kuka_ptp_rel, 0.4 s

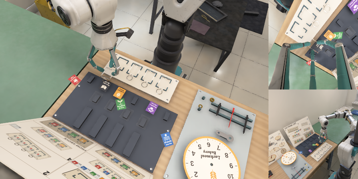R joints 98 47 -89 120 -89 90 -117, 416 -113 65, 1 2 -100, 98 18 1, 32, tips 0 -19 198, 22 9 199, -22 9 199. Torso joints 260. Camera 738 167 644, -45 -23 -87, -51 86 4

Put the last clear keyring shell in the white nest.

PTP_REL {A1 -1.76, A2 -1.15, A3 -1.36, A4 -0.66, A5 4.88, A6 1.78, A7 4.71}
GRIP(17.0)
